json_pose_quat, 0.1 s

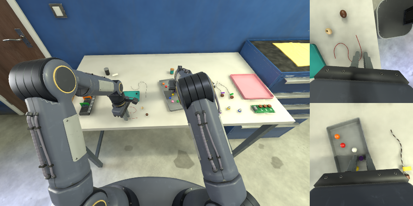R 696 -118 20, 44 3 -90, 6 -100 -1, 26. L 481 173 13, -3 -12 -99, -97 25 0, 13. Camera 51 2 653, 64 2 -76, 2 -100 0
{"right": {"position": [0.696, -0.118, 0.020], "rotation": [0.010, -0.974, -0.030, -0.226], "gripper": 0.026}, "left": {"position": [0.481, 0.173, 0.013], "rotation": [0.049, 0.611, -0.789, 0.037], "gripper": 0.013}}

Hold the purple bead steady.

{"right": {"gripper": 0.010}, "left": {"position": [0.481, 0.173, 0.011], "gripper": 0.000}}
